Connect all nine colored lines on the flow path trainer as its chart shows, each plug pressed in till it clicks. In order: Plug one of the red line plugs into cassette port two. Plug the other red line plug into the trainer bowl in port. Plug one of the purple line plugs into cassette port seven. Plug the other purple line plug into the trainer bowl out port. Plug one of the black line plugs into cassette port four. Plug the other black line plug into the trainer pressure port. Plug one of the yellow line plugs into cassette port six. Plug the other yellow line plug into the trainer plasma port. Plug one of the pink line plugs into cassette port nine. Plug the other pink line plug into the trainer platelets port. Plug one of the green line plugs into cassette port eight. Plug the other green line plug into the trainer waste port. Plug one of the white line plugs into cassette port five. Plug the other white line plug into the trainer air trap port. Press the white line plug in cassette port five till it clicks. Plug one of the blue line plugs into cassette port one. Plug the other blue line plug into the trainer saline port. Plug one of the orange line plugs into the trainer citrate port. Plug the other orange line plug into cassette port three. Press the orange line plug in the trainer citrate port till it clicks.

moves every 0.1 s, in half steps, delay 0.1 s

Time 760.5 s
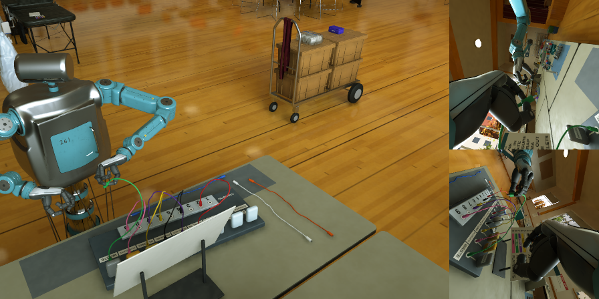C532 R357741520547582467588462529009t517530606i518564608m507543574e242704529 L386740559507565425575546547001t519466606i518445608m507455562e432709670

R467498458528526502500 L531564550503494462500e491544551
R465496458528528502500 L531564550503494462500e491538551
R465498458528528502500 L531566550503494462500
R465498458528526500500 L531568546504494464500
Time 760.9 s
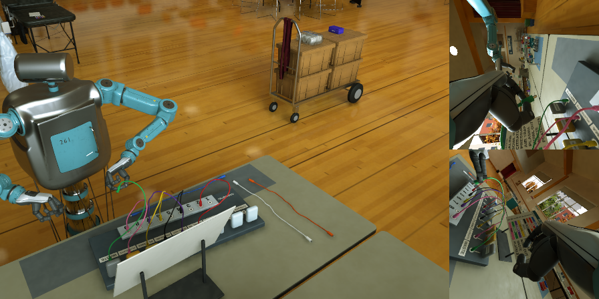C532 R350740512541588475591459507009t517530606i518564608m507543574e237698531 L393752569525563427582526550001t519466606i519445608m507455562e431717681

R469498462526524500500 L528570532504496470500
R474498468522522500500 L527572516502498476500
R480498475516516501500 L526576494501498486500
R487500485510510501500 L525576478500498494500
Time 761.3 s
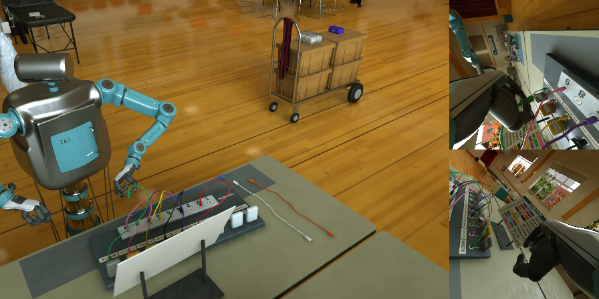C532 R343740505537592486590461481009t517530606i518564608m507543574e235693532 L400766577542556429584504554001t519466606i519445608m507455562e428724688

R493500492 L524572468
L522566466
L522556466
L520546469
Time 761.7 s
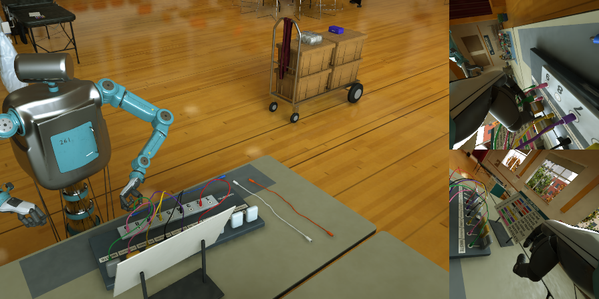C532 R341740502536593489589463473009t517530606i518564608m507543574e234691533 L405782573545554429584501554001t519466606i519445608m507455562e424732683

L516532473
L512524477
L509514485
L505508492
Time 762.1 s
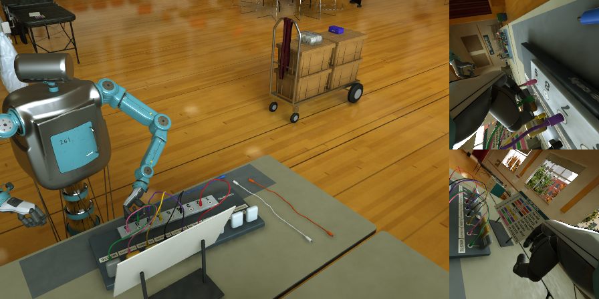C532 R341740502536593489589463473009t517530606i518564608m507543574e234691533 L409791566545554429584501554001t519466606i519445608m507455562e422734676

hold
hold
L500500500
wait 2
L498504498496500494500
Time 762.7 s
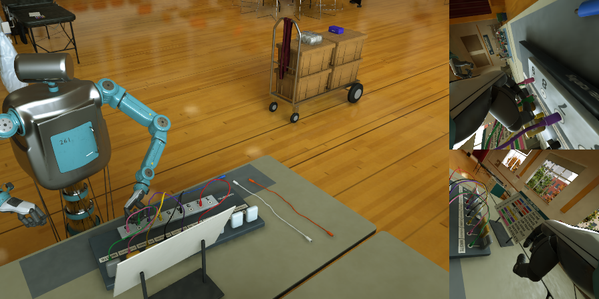C532 R341740502536593489589463474009t517530606i518564608m507543574e234691533 L410792565545554429584501554001t519466606i519445608m507455562e421735675

L496510498489500491500
L496516498485500489500
L498516498485500489500
L498512500489500493500
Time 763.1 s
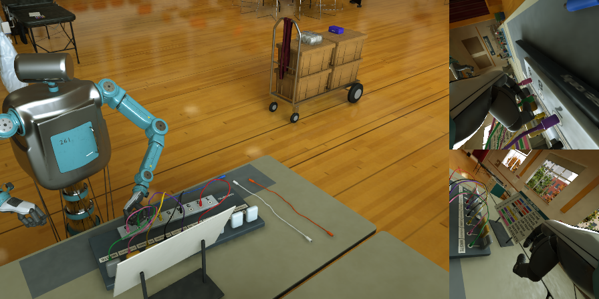C532 R341740502536593489589463474009t517530606i518564608m507543574e234692533 L410794564548546425584499554001t519466606i519445608m507455562e417741677

L498508500
L500506500t500488493i503512492
L500506502t499492496i502508495
L500506504t499494497i501507496
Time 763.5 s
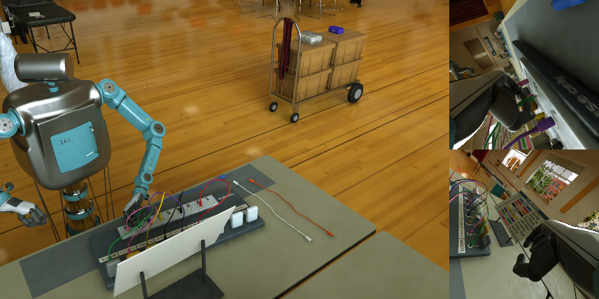C532 R341740502536593489589463474009t517530606i518564608m507543574e234692533 L410796564549542424584499554001t519466606i519445608m507455562e413745678

hold
L502506504
L502506504502500502500t500493496i502509495
L502506504508500505500t501492496i502510494
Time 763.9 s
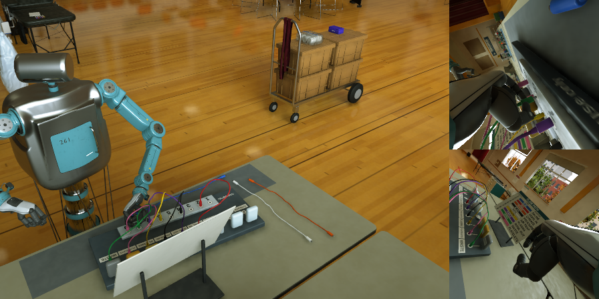C532 R341740502536593489589463474009t517530606i518564608m507543574e234691533 L409796565549542424584500554002t518465606i518444609m507455562e413745679

L502506504517500509500t501490495i502512493
L502506506521500513500t501489494i503513492
L505506508521498513500t502487493i501515491
Li499515490
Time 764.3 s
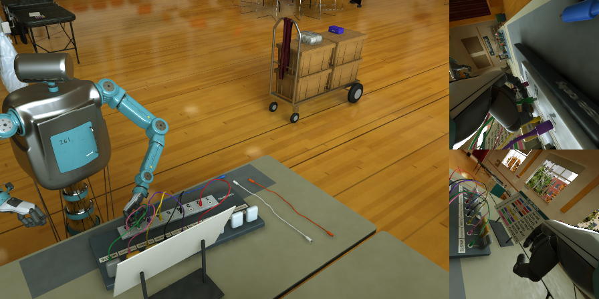C532 R341740502536593489589463473009t517530606i518564608m507543574e234692533 L409797565546552428584500554002t517465606i523444609m507455562e418739676

hold
hold
L502502502502500500500
hold
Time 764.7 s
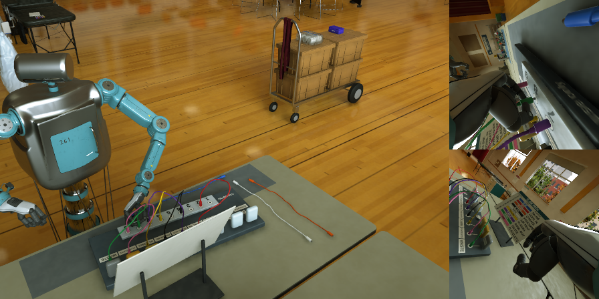C532 R341740502536593489589463474009t517530606i518564608m507543574e234692533 L409797566545557431584500554001t517465606i518444609m507455562e420736674

hold
L500500502
L500496500
L502492500
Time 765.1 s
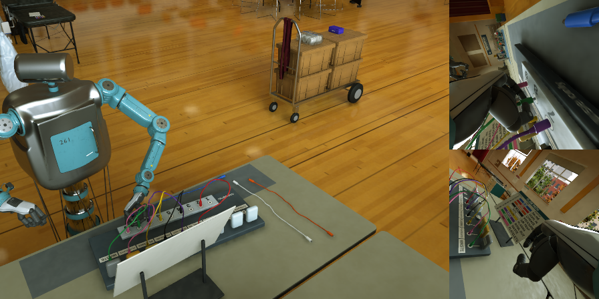C532 R341740502536593489589463473009t517530606i518564608m507543574e234692533 L409797566545557431584499554001t517465606i518444609m507455562e421735674

L502490500t502489494i503513491
Lt502493496i502509494
Lt502495498i502508496
hold
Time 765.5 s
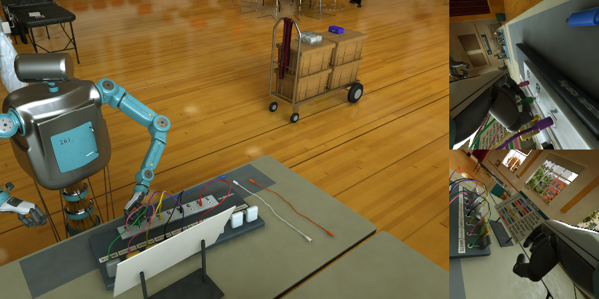C532 R341740502536593489589463474009t517530606i518564608m507543574e234691533 L410796566545557431584499555002t518465606i518444609m507455562e421734674

hold
Li501508495
L498500498
L498502496
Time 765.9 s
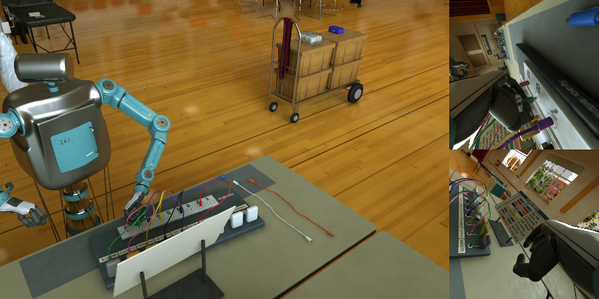C532 R341740502536593489589463474009t517530606i518564608m507543574e234691533 L410796566545557431584499554002t518466606i520444609m507455562e421734674

L498504496
L498508498
L500508500
L500508502
